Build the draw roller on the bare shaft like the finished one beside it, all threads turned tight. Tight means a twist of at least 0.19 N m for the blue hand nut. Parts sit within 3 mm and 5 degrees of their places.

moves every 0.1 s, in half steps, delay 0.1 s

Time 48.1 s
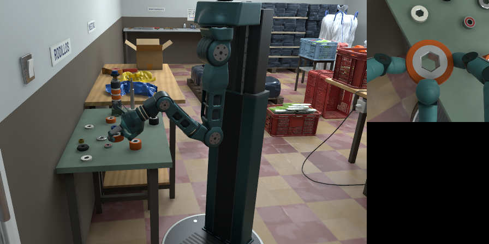C521 R436631536449577537573517566049t500464644i536521655m519489599e525632541

R469456616501532508500
R476452617501532508500
R480450615501530508500
R484446616501526508500
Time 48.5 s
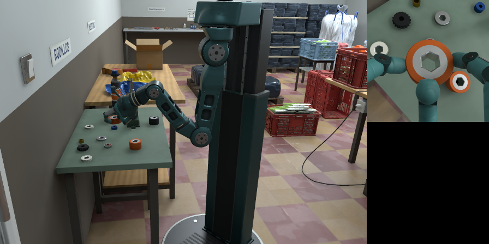C521 R430622561455575548586522546049t500464644i536521655m519489599e513631542

R490444615502524510500
R496442613502524510500
R502442612503522507500
R506442611503518507500
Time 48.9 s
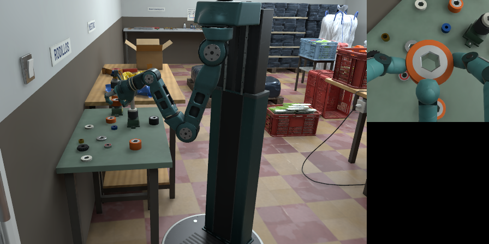C521 R428610586460572556591527530049t500464644i536521655m519489599e501627551

R509444612505516507500
R513444612504514505500
R518446612504512505500
R521450615505512502500
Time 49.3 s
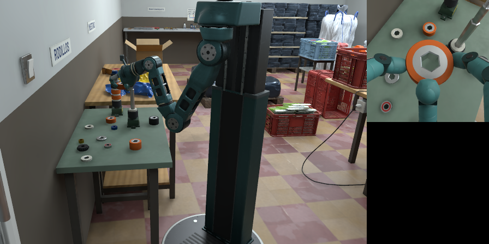C521 R430598611464570562593531520049t500464644i536520655m519489599e492621565

R524456616504510500500
R526464617502506499500
R527474619501504497500
R528490610498502496500
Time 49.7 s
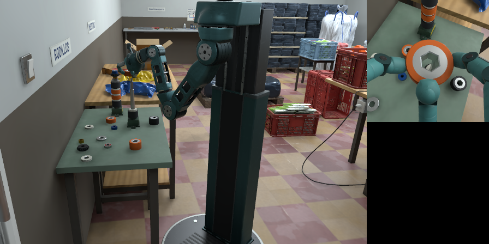C521 R435589637468568565594530515049t500464644i536520655m519489599e491613582

R524502596495500498500
R518506573495500498500
R514506548497500499500
R508502523
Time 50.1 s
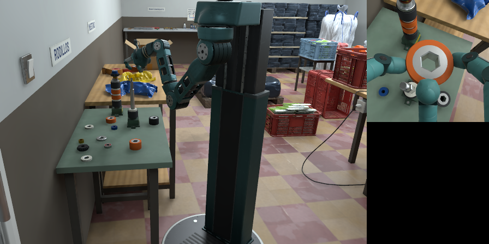C521 R440590657469572563595528514049t500464644i536520655m519489599e495608592

R502500506
hold
R499500498500500500500
R498500496
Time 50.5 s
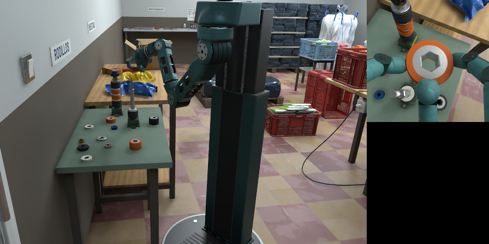C521 R440590657469571563595529514049t500464644i536520655m519489599e495608592

R492502482500498500500
R484506463501498497500
R477508447501498497500
R476510443501498497500
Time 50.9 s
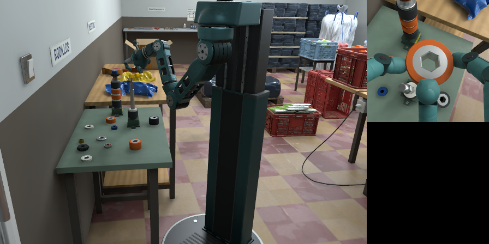C521 R437591651469572563595527515049t500464644i536520655m519489599e493610588

R480510454
R487514469
R494522485500498500500
R498532494
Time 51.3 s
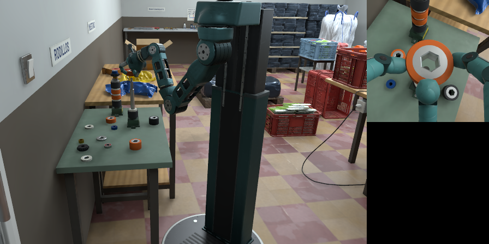C521 R434595643469572563595526517049t500464644i536520655m519489599e492613583

R502544499499498498500
R502554499
R500554500
R500552500
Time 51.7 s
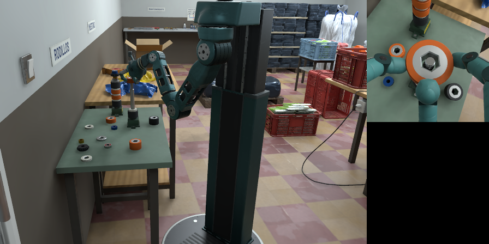C521 R434607643469572562595526517049t500464644i536520655m519489599e497618578

R500540500
R500530500
R500528500503498501500
R500532500506498504500
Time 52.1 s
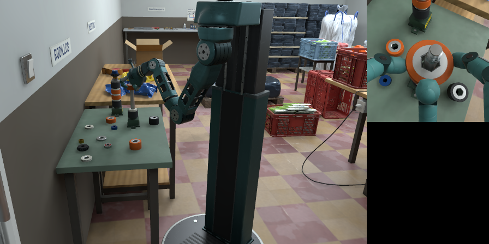C521 R434613643469571563595526518049t500464644i536521655m519489599e500621574

R502548499509500507500
R499558498511500511500
R499566498509500507500
R500570500506500504500
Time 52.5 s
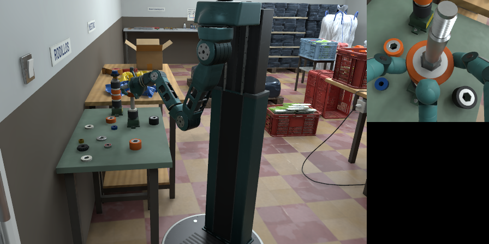C521 R434625643465565567593530520049t500464644i536521655m519489599e508626566

R500568500
R500560500
R500544500
R500530500
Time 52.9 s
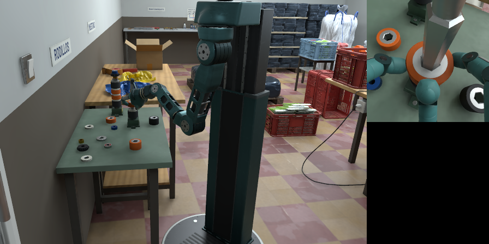C521 R434638644464564568593530520049t500464644i536521655m519489599e511628561

R502516499
hold
hold
hold
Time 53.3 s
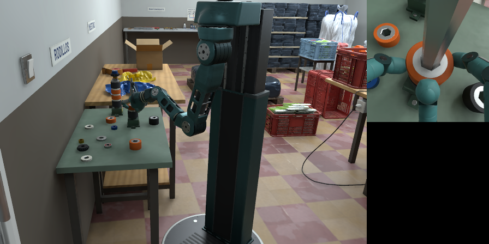C521 R434640643464564568593530520049t500464644i536521655m519489599e512628561

Rt500486503i505503499
Rt500485503i504502498
Rt500485503
Rt500496501i504502498
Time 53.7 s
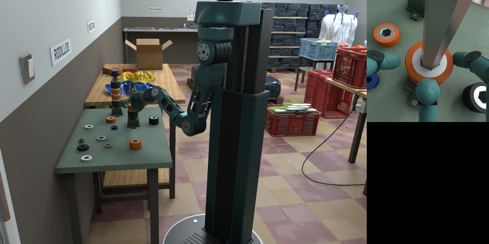C521 R434640643464564568593530520061t500450647i539522654m519489599e512628561

Rt500503500i502501499
hold
Rt500504499
Ri499500500
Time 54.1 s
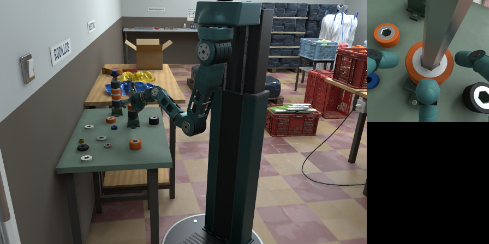C521 R434640643464564568593530520059t500454646i540523653m519489599e512628561

hold
Rt500501499
Rt500501499
Rt500502499
R501498497t500502499
R510488487
R520478476
R532470467
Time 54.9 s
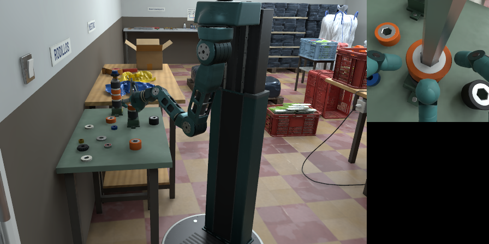C521 R436637641464564568593530520058t500456645i540523653m519489599e513629559

R533468455
R513480434499498498500
R488496416499496494500
R471506408499494492500
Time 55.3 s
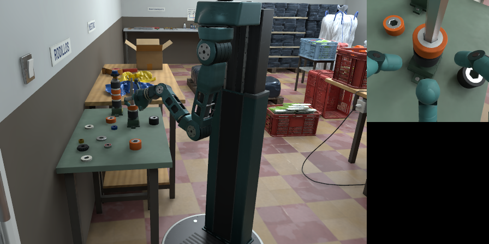C521 R439633627464565567593529522058t500456645i540523653m519489599e518631552

R465512404499492492500
R461516404497490493500
R459520404494488492500
R460520406493488494500
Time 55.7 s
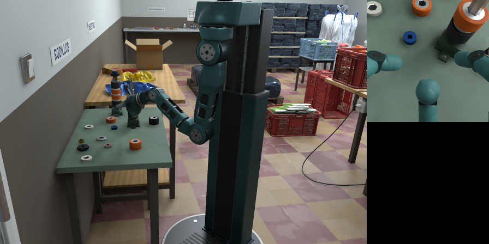C521 R430637604464569562593523529058t500456645i540523653m519489599e520631547

R460520406491488495500
R459520404492486497500
R457518405493486499500
R460518406495488498500
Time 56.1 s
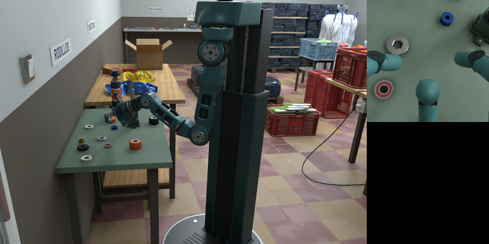C521 R421641583460573556591522536058t500456645i540523653m519489599e519631544

R460516406495488498500
R459516404494488496500
R459516404496488495500
R461516404497488497500
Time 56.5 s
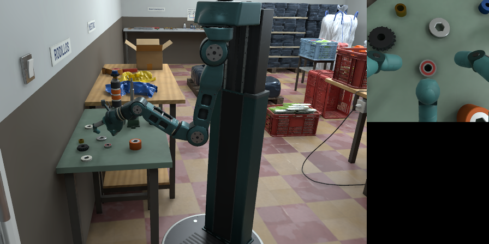C521 R414645564458575551588521542058t500456645i540523653m519489599e514631542

R464516405497490499500
R466516410497492499500
R471514417497492499500
R477508436497492499500
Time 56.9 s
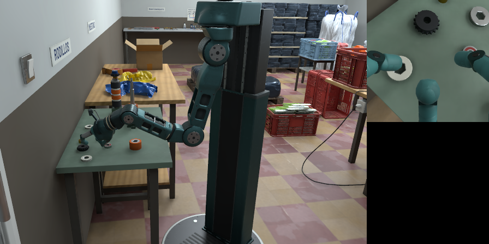C521 R406648545456577547586520547058t500456645i540523653m519489599e508629538

R486506456
R492502477498498501500
hold
hold
